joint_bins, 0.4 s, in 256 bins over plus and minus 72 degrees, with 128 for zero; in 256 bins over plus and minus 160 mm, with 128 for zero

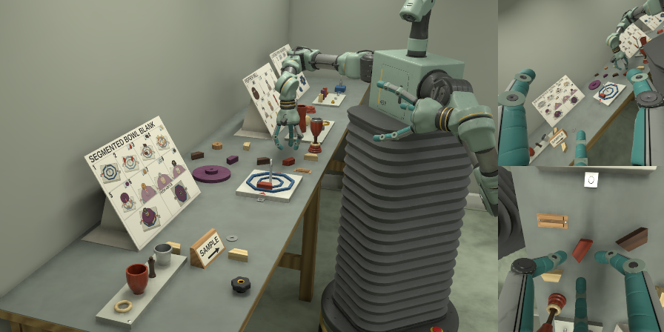R joints 85 70 -99 131 -124 92 -82, 338 -303 78, -4 9 -100, 43 -90 -10, 49, tips 0 -33 146, 28 16 147, -28 16 146. L joints 8 53 43 117 -78 98 -153, 347 334 395, 40 -91 -7, -92 -39 -5, 142, tips 0 82 147, 71 -41 147, -71 -41 147. Torso joints 361. Base. Camera 1177 1500 778, -32 -87 -37, -94 34 1

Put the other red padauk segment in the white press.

120 125 126 124 123 120 130 88 128 128 128 128 128 128 128 128 128 128 128 128 128 128 128 128 255 128 128 128 128 128 128 128 128 128 128 128 128 128
